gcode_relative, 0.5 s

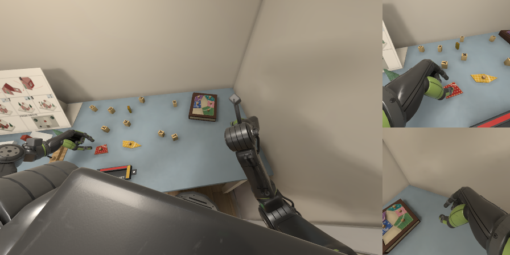R 454 -71 164, 52 33 -79, 52 -85 -1, 12, tips 15 28 124, 15 66 126, 6 44 75, -10 40 66, -21 40 59. L 219 543 69, 25 -50 -83, -90 -44 0, 11, tips 15 -28 125, 15 -66 126, 6 -44 74, -10 -40 66, -21 -39 60. Base. Camera 87 23 609, 54 16 -83, 28 -96 0

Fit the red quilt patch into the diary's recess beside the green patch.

T1 G91 G1 X0.4 Y0.1 Z-0.2 A0.0 B0.0 C0.0 S11.8
T2 G91 G1 X2.8 Y-4.8 Z-21.4 A0.2 B0.1 C-0.1 S11.3
